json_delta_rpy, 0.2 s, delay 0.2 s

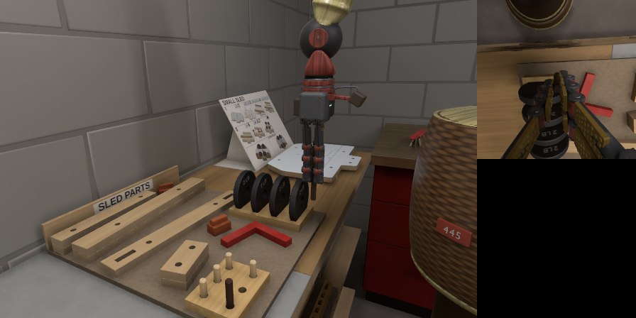R 335 -229 154, 1 1 -100, 76 64 1, 9. Base. Camera 707 321 390, -32 -90 -29, -94 34 -3

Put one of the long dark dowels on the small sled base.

{"arm": {"position": {"x": -34.8, "y": -30.9, "z": -2.6}, "grip": 0.00}}
